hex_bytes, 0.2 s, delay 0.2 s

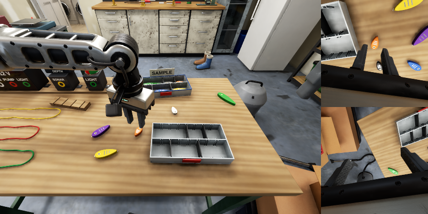R 308 137 168, 0 100 0, -98 0 18, 110. L -75 317 258, 0 100 0, -92 0 40, 31. Base. Head 6 45. Camera 1225, 0 70 71, 100 0 0

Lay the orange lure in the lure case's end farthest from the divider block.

8008008008008008000008037FC806800800800B09800800800800800
